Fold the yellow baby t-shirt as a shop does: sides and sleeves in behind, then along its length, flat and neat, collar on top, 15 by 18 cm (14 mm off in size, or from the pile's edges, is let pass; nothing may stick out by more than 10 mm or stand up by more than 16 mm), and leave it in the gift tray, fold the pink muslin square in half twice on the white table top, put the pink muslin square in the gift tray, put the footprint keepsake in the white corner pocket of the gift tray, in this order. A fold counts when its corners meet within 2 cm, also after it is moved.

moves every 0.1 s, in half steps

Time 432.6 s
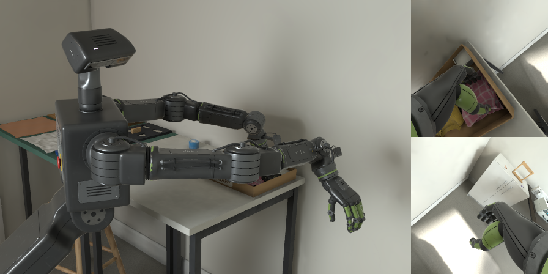C518 R605671585500600500576500435054t515513624i521581625m504581625r487582622l472584609e525616552 L553680679474595484427469439070t515496624i521411625m504411625r488410622l472408608e473618693

L497502499
L494502499
L493502497501498502500
L491502496
L489502497498498501500
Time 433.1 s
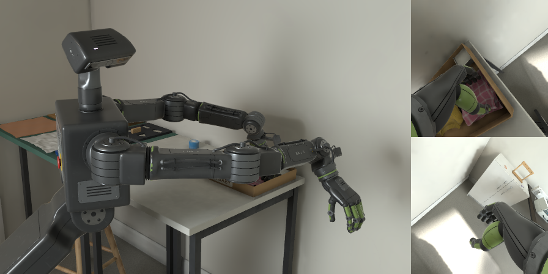C518 R605671585500600500576500435054t515513624i521581625m504581625r487582622l472584609e525616552 L553680678474595484428470438071t515496624i521410625m504411625r488410622l472408608e473618693

L489502497498496501500
L488502496
L486502497501496502500
L487502498
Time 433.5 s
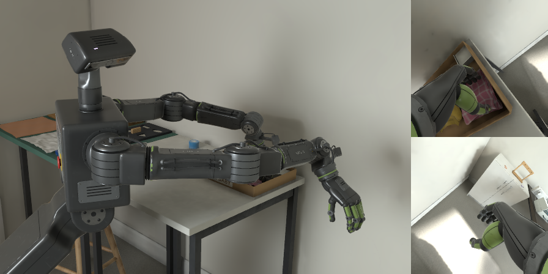C518 R605671585500600500576500435054t515513624i521581625m504581625r487582622l472584609e525616552 L551680678475595484430470436071t515496624i522410625m504411625r488410622l472408608e472618695

L490500499499498503500
L492500498
L493500500498498501500i499501500
L494502499
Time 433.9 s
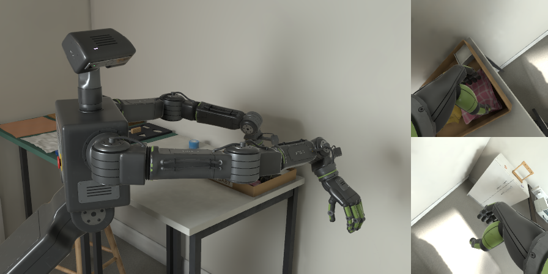C518 R605671585500600500576500435054t515513624i521581625m504581625r487582622l472584609e525616552 L550680678474595483430470435070t515496624i521411625m504411625r488410622l472408608e472618695

L496500498
L496496498
L497490499
L497484499
L497482499
